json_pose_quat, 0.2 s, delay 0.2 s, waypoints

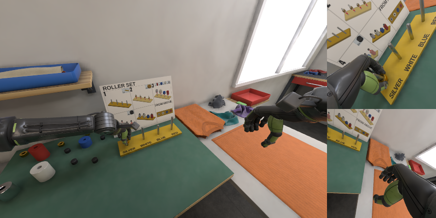R 379 -299 231, -1 0 -100, 100 9 -1, 49, tips 14 15 124, 21 79 125, 4 79 125, -13 80 122, -28 81 110. L 526 188 51, 0 0 -100, -100 2 0, 20, tips 15 -27 124, 21 -61 125, 4 -63 125, -12 -57 122, -27 -58 109. Base. Head 0 32. Camera 111 0 495, 85 0 -52, 0 -100 0
{"right": {"position": [0.379, -0.299, 0.231], "rotation": [0.004, -0.676, -0.737, 0.002], "gripper": 0.049, "thumb": [0.014, 0.015, 0.124], "index": [0.021, 0.079, 0.125], "middle": [0.004, 0.079, 0.125], "ring": [-0.013, 0.080, 0.122], "little": [-0.028, 0.081, 0.110]}, "left": {"position": [0.526, 0.188, 0.051], "rotation": [0.000, 0.701, -0.714, 0.002], "gripper": 0.020, "thumb": [0.015, -0.027, 0.124], "index": [0.021, -0.061, 0.125], "middle": [0.004, -0.063, 0.125], "ring": [-0.012, -0.057, 0.122], "little": [-0.027, -0.058, 0.109]}, "base": [0.000, 0.000, 0.000], "head": [0.003, 0.550]}

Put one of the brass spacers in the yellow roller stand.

{"right": {"position": [0.378, -0.299, 0.231], "thumb": [0.015, 0.014, 0.124], "ring": [-0.013, 0.079, 0.122]}, "left": {"position": [0.526, 0.188, 0.036], "rotation": [-0.003, 0.704, -0.710, 0.001], "gripper": 0.004, "thumb": [0.015, -0.042, 0.120], "index": [0.020, -0.052, 0.122], "middle": [0.005, -0.056, 0.122]}, "base": [0.000, 0.000, 0.001], "head": [0.006, 0.551]}
